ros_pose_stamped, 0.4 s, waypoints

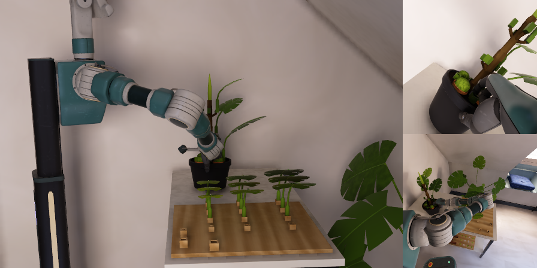R 499 -29 106, 19 46 -87, 34 79 50, 17, tips 19 28 123, 14 77 123, 6 45 62, -10 43 55, -22 42 50. Base. Camera -195 -1810 594, 34 92 -19, 93 -35 -2
pose: {position: {x: 0.4986, y: -0.0290, z: 0.1056}, orientation: {x: 0.194, y: 0.946, z: 0.255, w: 0.049}}
gripper: {position: 0.0174}
thumb: {thumb_x: 0.0189, thumb_y: 0.0285, thumb_z: 0.1231}
index: {index_x: 0.0143, index_y: 0.0769, index_z: 0.1228}
middle: {middle_x: 0.0061, middle_y: 0.0449, middle_z: 0.0623}
ring: {ring_x: -0.0099, ring_y: 0.0434, ring_z: 0.0555}
little: {little_x: -0.0220, little_y: 0.0420, little_z: 0.0505}
base: {forward: 0.0000, left: 0.0000, turn_left: 0.000}

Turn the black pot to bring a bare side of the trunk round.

pose: {position: {x: 0.5344, y: -0.0362, z: 0.1113}, orientation: {x: 0.066, y: 0.963, z: 0.260, w: 0.016}}
gripper: {position: 0.0027}
thumb: {thumb_x: 0.0229, thumb_y: 0.0771, thumb_z: 0.0932}
index: {index_x: 0.0239, index_y: 0.0219, index_z: 0.0953}
middle: {middle_x: 0.0061, middle_y: 0.0449, middle_z: 0.0622}
ring: {ring_x: -0.0100, ring_y: 0.0436, ring_z: 0.0553}
little: {little_x: -0.0216, little_y: 0.0420, little_z: 0.0504}
base: {forward: -0.0001, left: 0.0000, turn_left: 0.000}
